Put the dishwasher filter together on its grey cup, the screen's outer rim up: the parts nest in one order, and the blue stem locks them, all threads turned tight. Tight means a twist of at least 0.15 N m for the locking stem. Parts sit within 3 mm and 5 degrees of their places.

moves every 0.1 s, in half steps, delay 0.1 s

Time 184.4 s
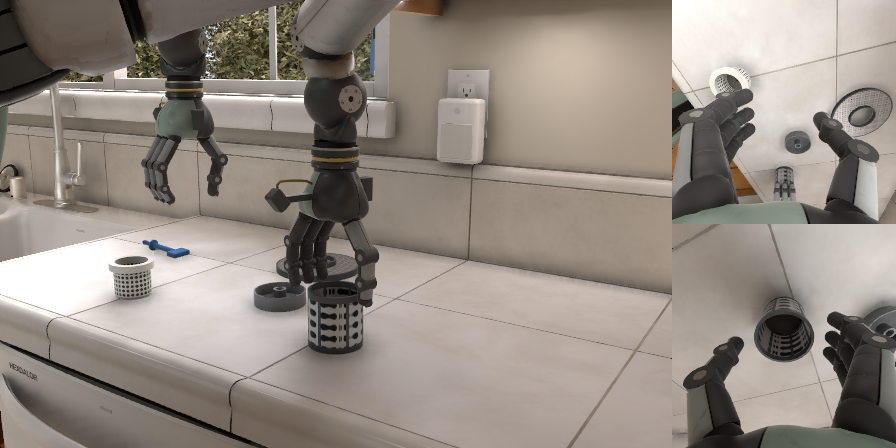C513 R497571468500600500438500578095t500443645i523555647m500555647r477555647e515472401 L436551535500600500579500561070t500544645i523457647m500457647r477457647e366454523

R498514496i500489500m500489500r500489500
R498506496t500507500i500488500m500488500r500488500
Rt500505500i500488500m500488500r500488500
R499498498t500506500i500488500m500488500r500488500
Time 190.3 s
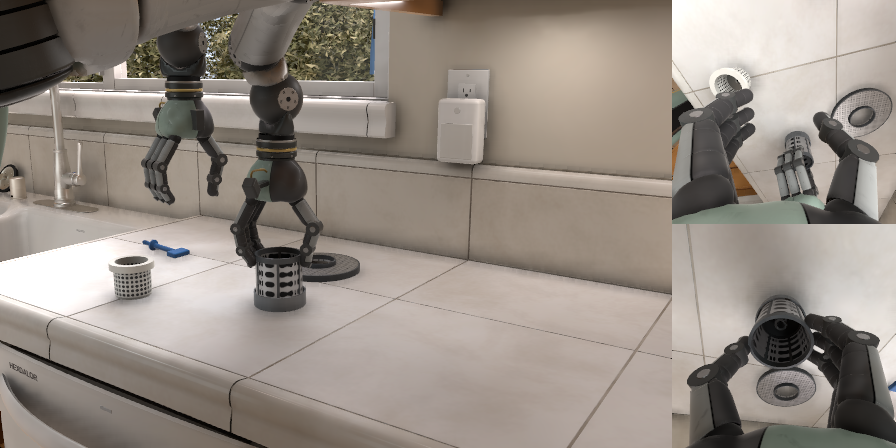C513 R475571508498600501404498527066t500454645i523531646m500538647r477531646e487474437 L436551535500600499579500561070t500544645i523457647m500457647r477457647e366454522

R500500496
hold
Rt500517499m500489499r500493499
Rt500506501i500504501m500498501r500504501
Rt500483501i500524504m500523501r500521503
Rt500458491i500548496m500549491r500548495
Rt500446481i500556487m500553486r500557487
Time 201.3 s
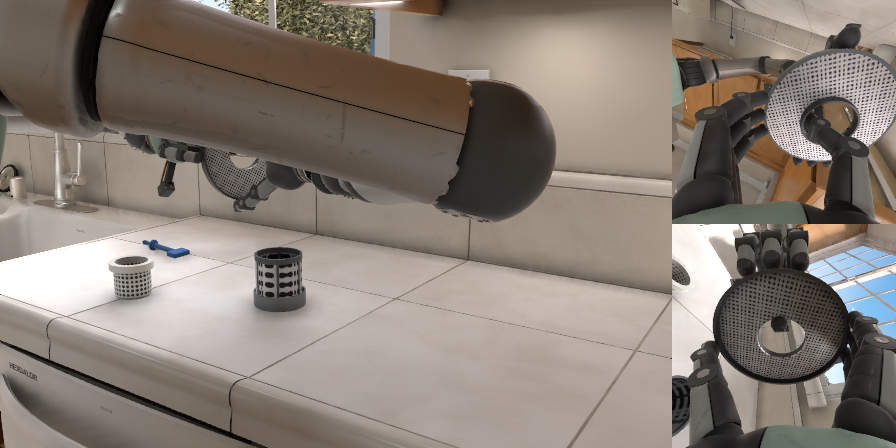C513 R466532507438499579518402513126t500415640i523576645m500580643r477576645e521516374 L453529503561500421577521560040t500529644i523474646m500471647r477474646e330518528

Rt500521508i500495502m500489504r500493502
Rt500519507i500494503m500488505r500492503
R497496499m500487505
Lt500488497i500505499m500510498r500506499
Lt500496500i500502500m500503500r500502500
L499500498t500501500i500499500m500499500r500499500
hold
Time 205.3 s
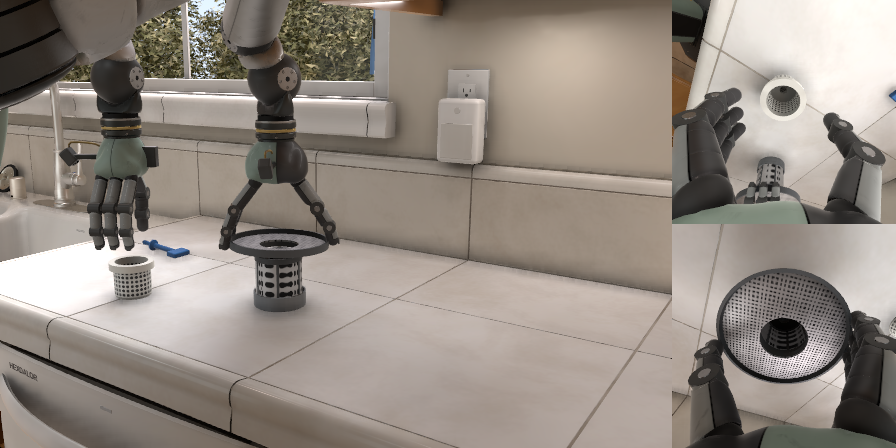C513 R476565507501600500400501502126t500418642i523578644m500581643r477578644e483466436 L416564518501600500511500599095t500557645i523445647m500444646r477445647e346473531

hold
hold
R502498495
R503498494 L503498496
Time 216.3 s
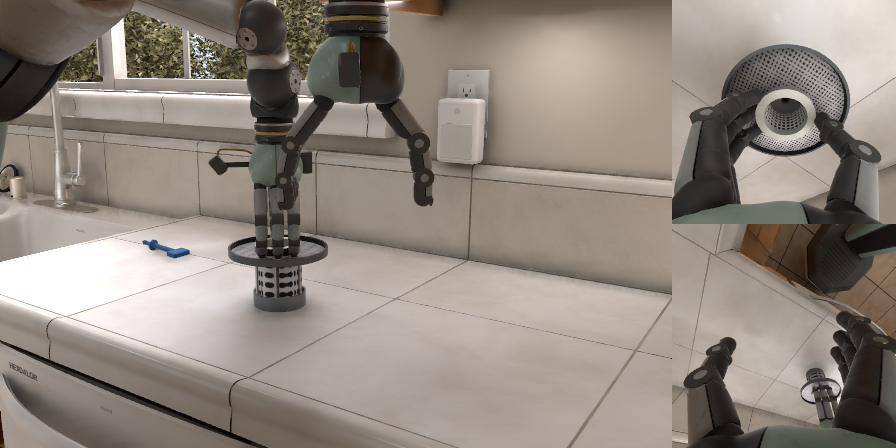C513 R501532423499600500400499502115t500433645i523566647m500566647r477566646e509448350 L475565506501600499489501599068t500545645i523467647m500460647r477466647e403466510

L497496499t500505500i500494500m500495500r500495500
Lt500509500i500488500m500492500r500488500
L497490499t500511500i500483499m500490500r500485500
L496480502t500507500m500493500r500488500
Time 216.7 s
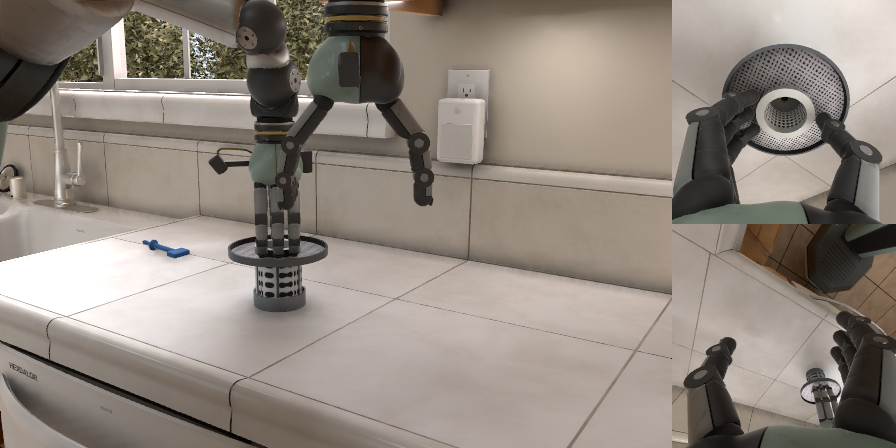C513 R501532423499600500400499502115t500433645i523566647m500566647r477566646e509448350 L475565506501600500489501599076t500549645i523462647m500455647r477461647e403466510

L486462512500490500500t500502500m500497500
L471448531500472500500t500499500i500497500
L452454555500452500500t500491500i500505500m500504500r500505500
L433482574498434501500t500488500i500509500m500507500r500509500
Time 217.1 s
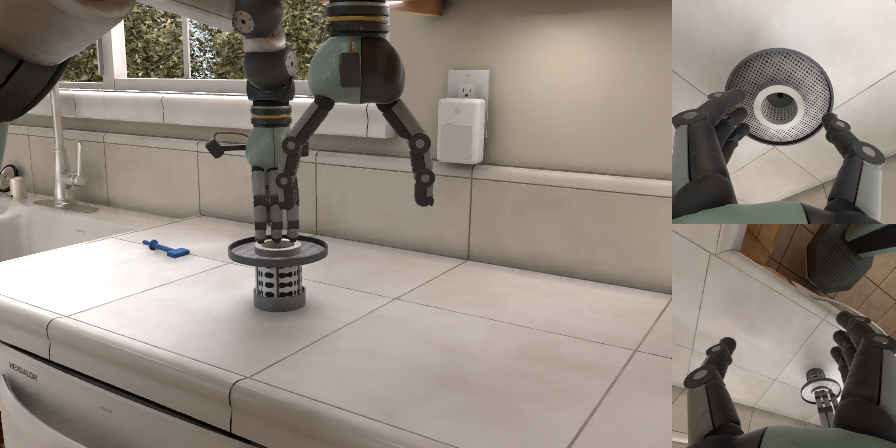C513 R502532423499600500400499502115t500433645i523566647m500566647r477566646e509448350 L473558509501600500480500598088t500554645i523449646m500449647r477450647e400462511

L422508588498422501500t500487500i500512500m500510500r500512500
L421524591498420501500i500512500m500511500r500512500e436524545
L421528591500418500500t500494500i500512500m500512500r500512500
L420526589501416502500t500496500i500512500m500512500r500512500
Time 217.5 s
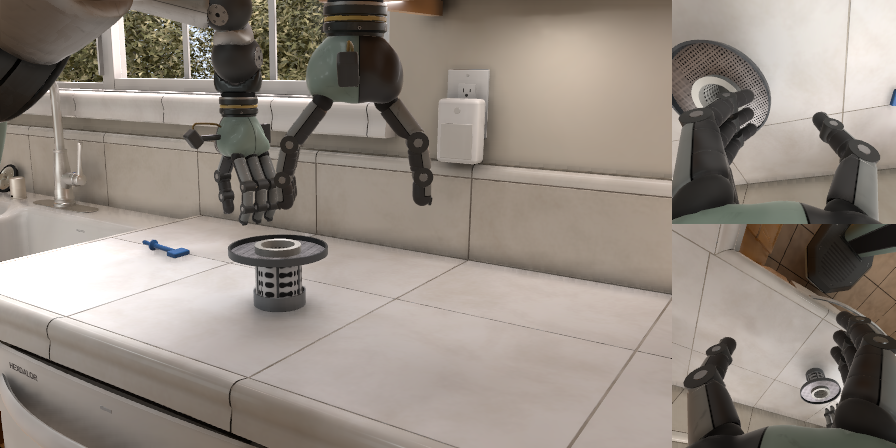C513 R501532423499600500400499502115t500433645i523566647m500566647r477566646e509448350 L457558527501600499432502573066t500542645i523460646m500458647r477461647e385465521

L420526589501418502500t500494500i500510500m500512500r500505500
L421526591501418502500t500491500i500505500m500505500r500505500
L421528591501418502500t500489500i500503500m500505500r500503500
L423528590501418502500t500496500i500502500r500504500e456528516
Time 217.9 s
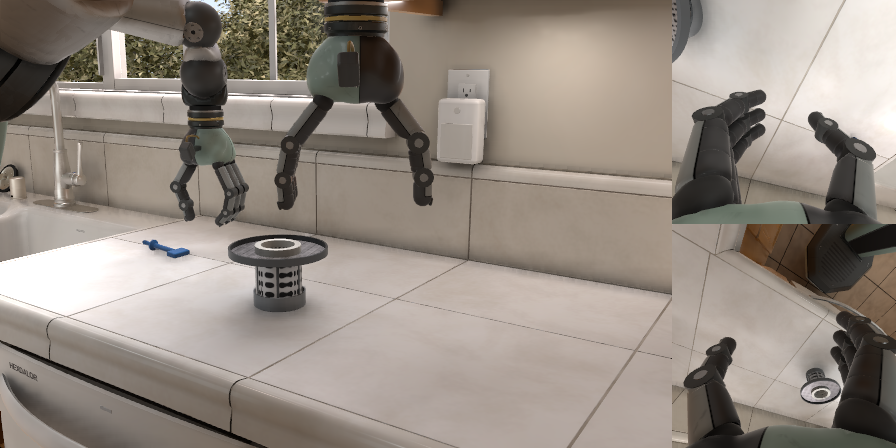C513 R501532423499600500400499502115t500433645i523566647m500566647r477566646e509448350 L440564547500600499402501519048t500537645i523472646m500471647r477470647e371472528

L421528591500418500500i500501500m500502500r500501500e462526513
L424526587502420499500t500498500i500501500r500501500
L422526588503420501500m500501500r500501500
L425524585501422502500t500491498i500504499m500505499r500505499
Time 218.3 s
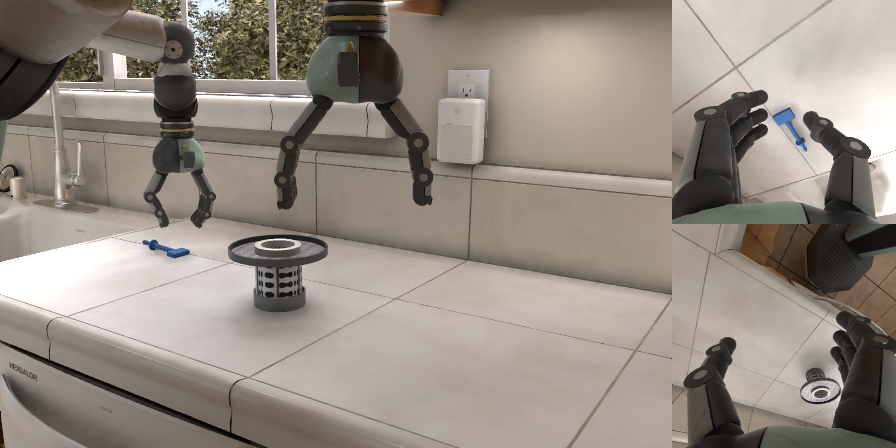C513 R501532423499600500400499502115t500433645i523566647m500566647r477566646e509448350 L424570567501600499409500458041t500532645i523473646m500473647r477473647e361479532

L438520571501436502500t500498500i500500501m500501500r500500499
L457514547501456502500t500499500i500499500m500499500r500499500
L478506523503476501500
L492500506502490499500
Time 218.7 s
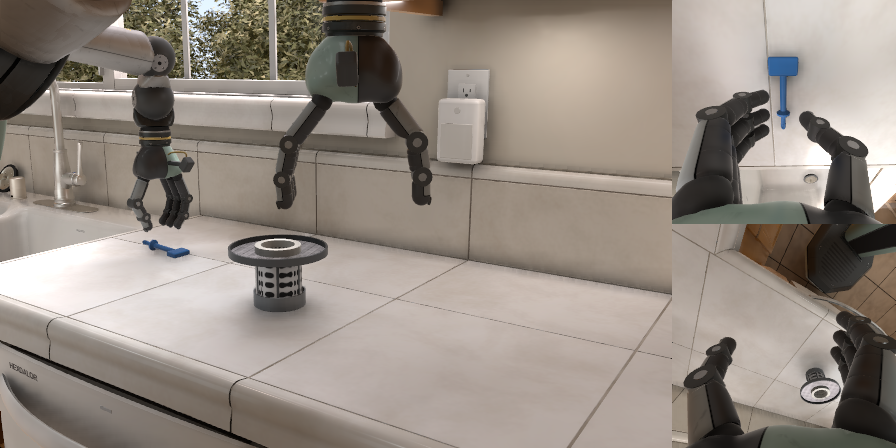C513 R501532424500600500400500502115t500433645i523566647m500566647r477566646e509448350 L410575583500600499439499421035t500528644i523474647m500475646r477475646e360485533

hold
hold
hold
hold
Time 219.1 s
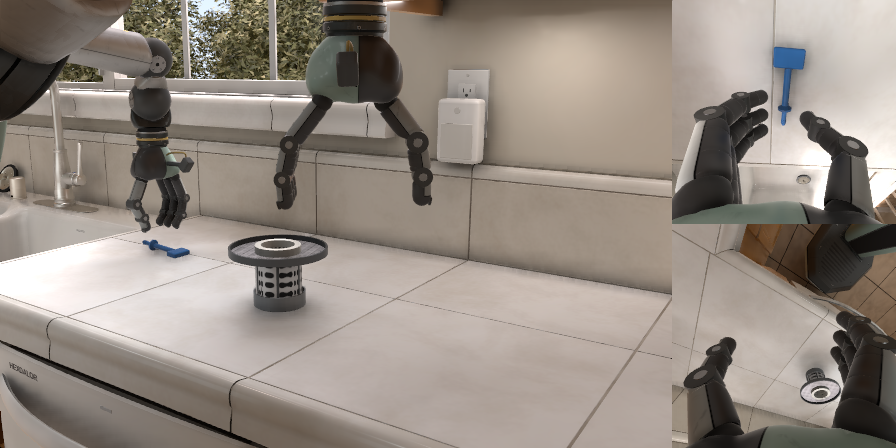C513 R501532423500600500400500502115t500433645i523566647m500566647r477566646e509448350 L409575584501600499443500418037t500528645i523473646m500474647r477474646e359485533

hold
L503498496
hold
hold
hold
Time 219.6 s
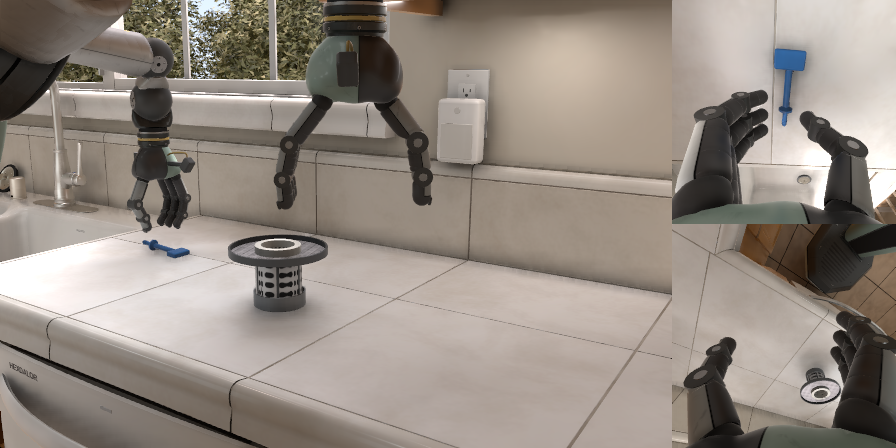C513 R501532423499600500400499502115t500433645i523566647m500566647r477566646e509448350 L410575584500600499443500418037t500528645i523473646m500474647r477474646e360485533

L499506494
L500514491501500502500
L498524492
L499532494t500499500i500501500m500502500r500501500
L498536496t500495500i500505500m500505500r500505500
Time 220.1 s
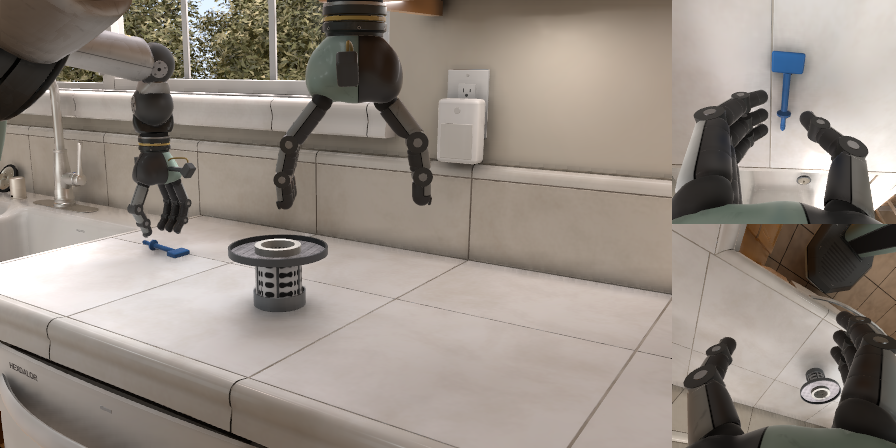C513 R501532423500600500400500502115t500433645i523566647m500566647r477566646e509448350 L410579583500600500443499418037t500528645i523473646m500474647r477474646e360487533

L499532498t500492500i500508500m500508500r500508500
L499522498t500489500i500511500m500511500r500511500
L500514496t500489500i500511500m500511500r500511500
Lt500497499i500502499m500502499r500502499e507498501
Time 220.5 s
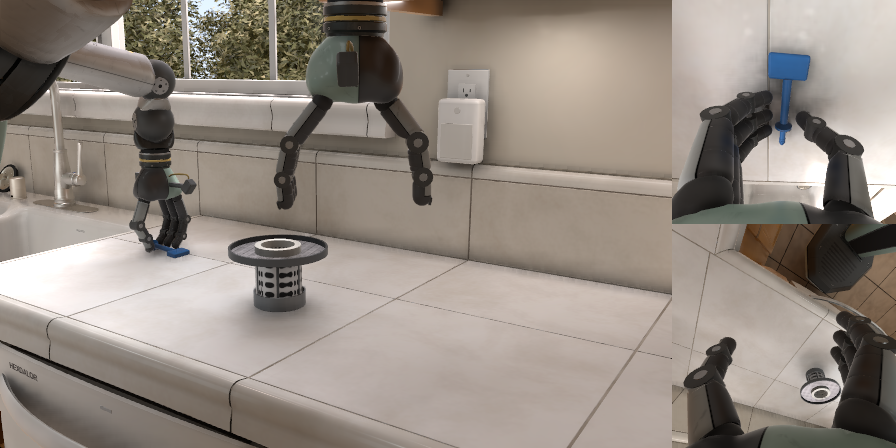C513 R501532423500600500400500502115t500433645i523566647m500566647r477566646e509448350 L410586583499600500443499418023t500522645i523480646m500481647r477481647e361491533

Lt500491497i500504499m500504499r500505499
Lt500486494i500507497m500507497r500507497
L497500499t500485495i500508498m500509498r500509498
Lt500489496i500507498
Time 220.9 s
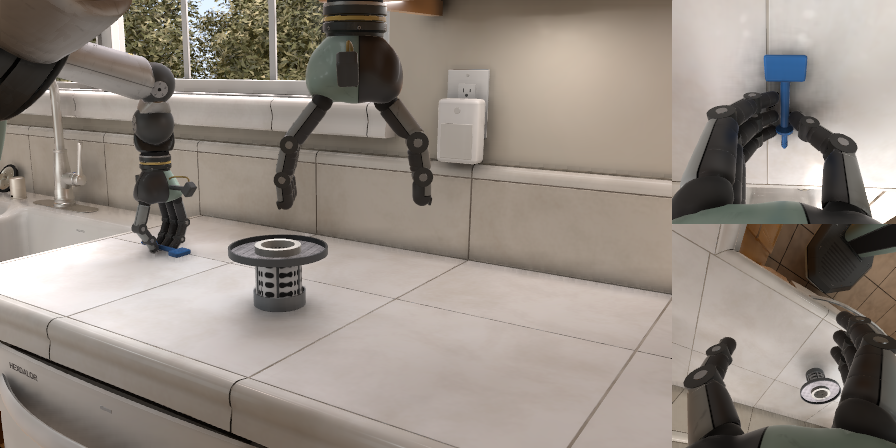C513 R501532423500600500400499502115t500433645i523566647m500566647r477566646e509448350 L410586583500600500443500418008t500513643i523486645m500487645r477486646e361490533

Lt500495498i500504499m500503499r500505498
Lt500493497m500503499r500506498
Lt500491496i500505498m500504498
Lt500494497i500503499m500502499r500505498
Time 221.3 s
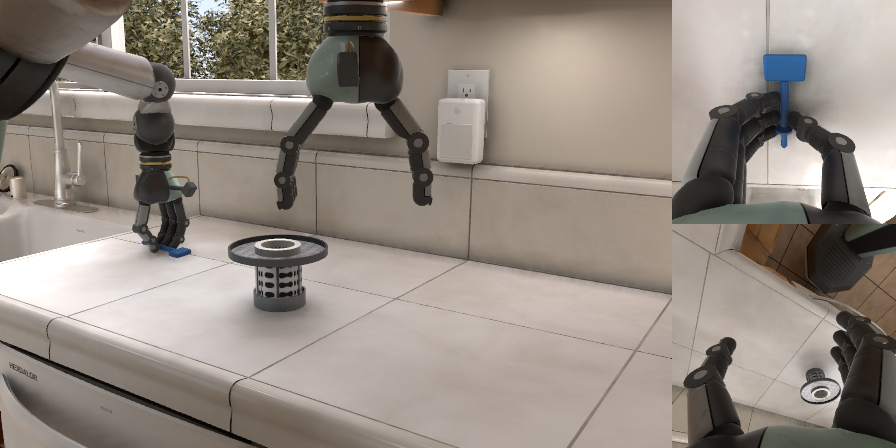C513 R501532423499600500400499502115t500433645i523566647m500566647r477566646e509448350 L410586583500600500443500418006t500513643i523487645m500489645r477487646e361490533

Lt500492497i500504499m500503499r500506498
R492498506500492500500t500505500i500497500m500497500r500496500 L498492496t500494497i500503499m500502499r500505498
R481496519500480500500t500508500i500493500m500493500r500492500 L500482496499500498500t500493497m500503499
R462494540500458500500t500511500i500490500m500490500r500490500 L505464484495500494500
R441492565500432500500t500509500i500489500m500489500r500489500 L510444463486502487500
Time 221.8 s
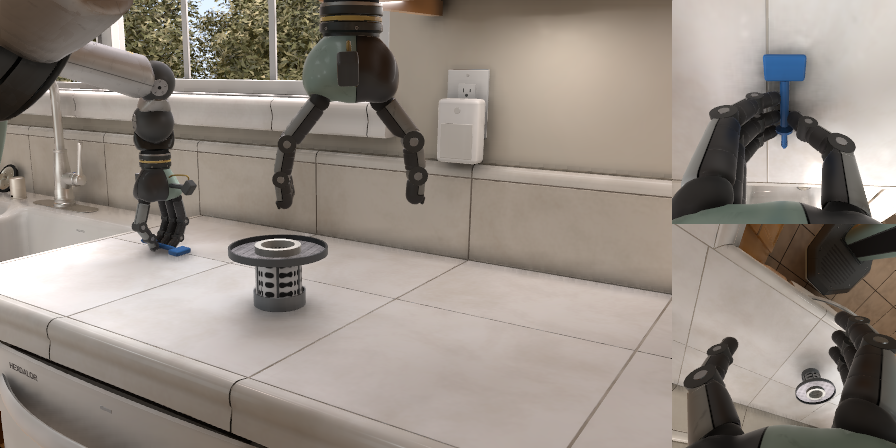C513 R500531425500600500400500495109t500436645i523563647m500563647r477562646e509447353 L410585583500600500443500418006t500513643i523487646m500489645r477487646e360489533

R426490579500414500500t500507500i500489500m500489500r500489500e478458595 L516440440479506477500e455472501
R421490587501408502500t500506500i500489500m500489500r500488500e469458600 L521452419472508472500t500492497i500504499r500506498e446478501
R419488588501406502500t500506500i500488500m500488500r500488500e464464603 L527462405466508466500t500491496i500505498m500504498r500507498e444498500
R421488587503408501500t500507500i500488500m500488500r500488500e460472600 L530468403464506465500t500489496i500506498m500505498
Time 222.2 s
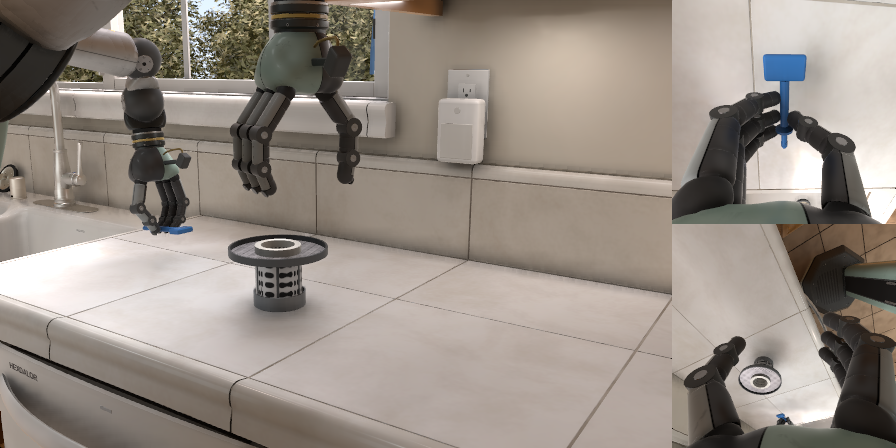C513 R485530442500600499420499439087t500445645i523550647m500550647r477549646e504438372 L414574571514598485439497421006t500513643i523487646m500489645r477487646e350484533

R422490588503408501500t500508500i500488500m500488500r500488500e453476599 L533474399465506464500t500489495r500508497
R424490587501408502500t500509500i500488500m500488500r500488500e445478597 L533476399464508462500m500505498
R423490586501406502500t500510500i500488500m500488500r500488500e437482592 L533476399464508462500m500506498r500509497
R421490587501404502500t500510500i500495500m500495500r500495500e431486588 L533476399466506461500i500506498
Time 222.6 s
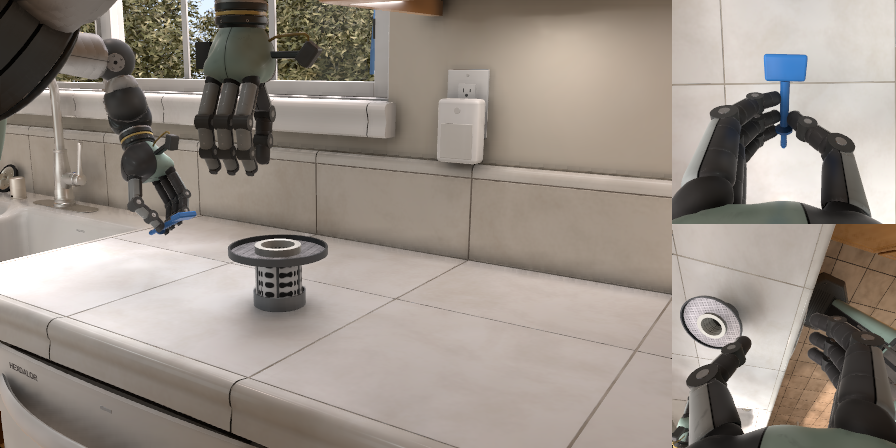C513 R468527462500600499478499402066t500452645i523536647m500536647r477535646e493432393 L422568550537584461434494425005t500512643i523488645m500489645r477487646e336489533

R423490586501406502500t500510500i500495500m500495500r500495500e424488583 L532476397467504459500
R427490581503410501500t500510500i500496500m500496500e421492573 L533474399467504459500
R440492566503424501500t500511500e431496559 L533476399466504461500
R458494545501446502500t500503499r500498500e449500540 L534476396468504460500
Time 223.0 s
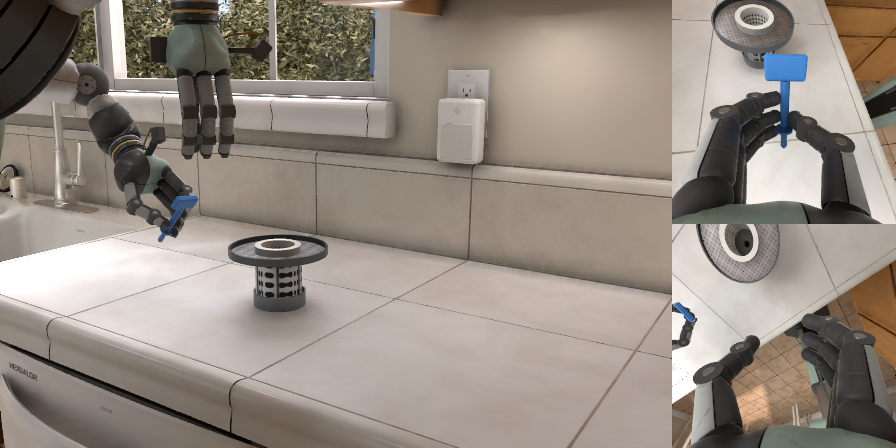C513 R451525481500600499547499412047t500463645i523528647m500528647r477527646e476429411 L429562528556558441430497429005t500512643i523488645m500489645r477487646e324498530

R479496525501470502500t500507498i500495499m500495499r500495499 L537476395467504459500
R493498508t500503500i500499500m500499500r500499500 L536476397467502459500
R501498497503498501500t500502500i500499500m500499500 L535476398470500459500
Rt500507499i500498500m500498500r500498500 L534478401470500459500
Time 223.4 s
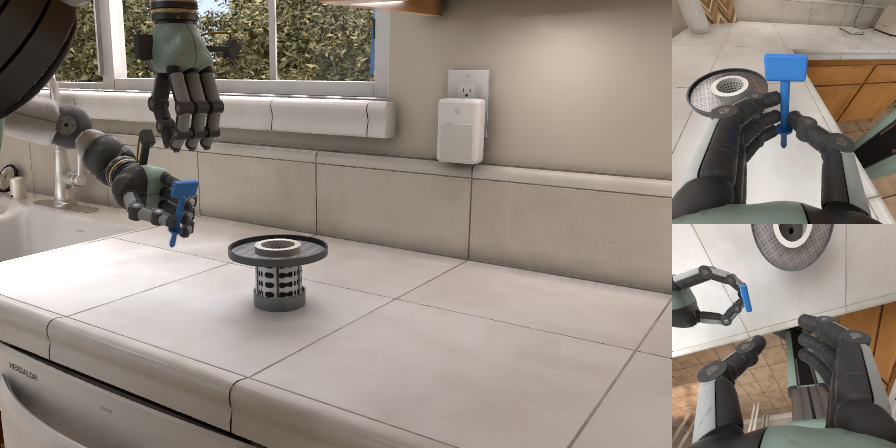C513 R445525488500600499569500428036t500470644i523524646m500524646r477524646e468429416 L437557507566525430427501432005t500512643i523488645m500489645r477487646e319509527

R500498496t500502500i500502500m500502500r500502500 L527482418473500467500
Ri500502500m500502500 L518488443481500476500
L509494466488498486500t500491497i500504499m500504499r500507498
Lt500493498
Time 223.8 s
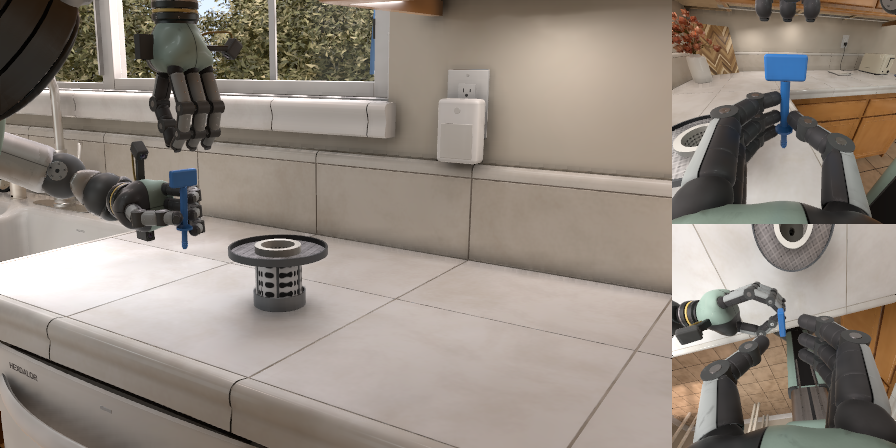C513 R445525488500600500569500428034t500473644i523525646m500525646r477525646e469429416 L443552490568496427427507432005t500512643i523488645m500489645r477487646e320520524

L501498493i500503499m500503499r500506498
hold
Lt500492497i500504499m500504499r500507498
L501498497
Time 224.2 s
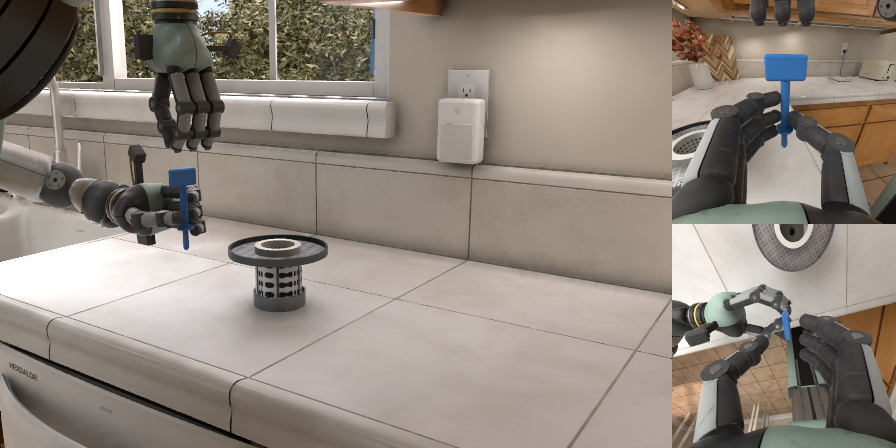C513 R445525488500600500569500428036t500473645i523526647m500526647r477526646e469429416 L444552488569493428428507431006t500513644i523488646m500489646r477487646e320522524

hold
R503498494 L501498497
R505498493
hold
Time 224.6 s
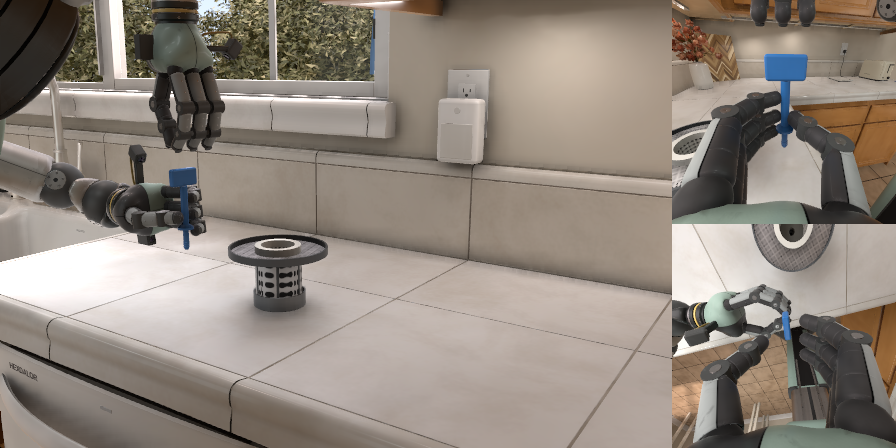C513 R445525488500600500569500428036t500473645i523526647m500526647r477526646e469429416 L444552488569493428428507431006t500513644i523488646m500490646r477488647e320522524

L502500495
hold
hold
R500506496500498500500 L499498498
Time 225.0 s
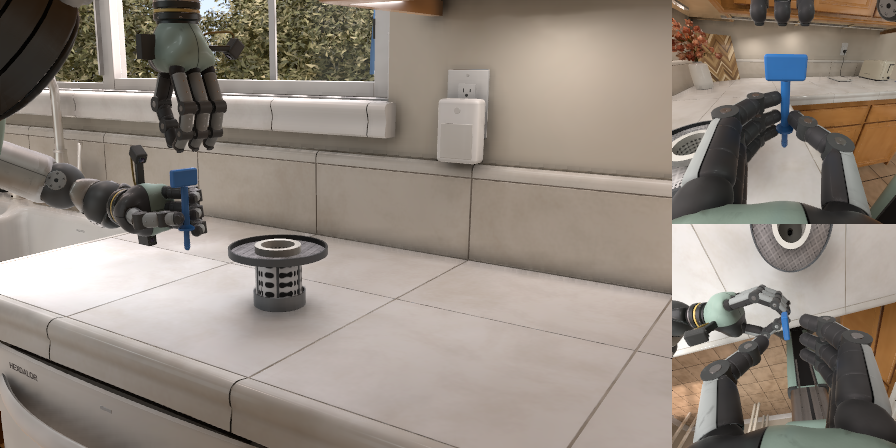C513 R445525488500600500569500428036t500473645i523526647m500526647r477526646e469429416 L444552488569493428428507431006t500513644i523488646m500490646r477488647e320522524

R503514492499496498500
R502526490499494498500
R503532492500494500500t500501500i500498500m500498500r500499500
R501534493500496500500t500505500i500495500m500495500r500496500
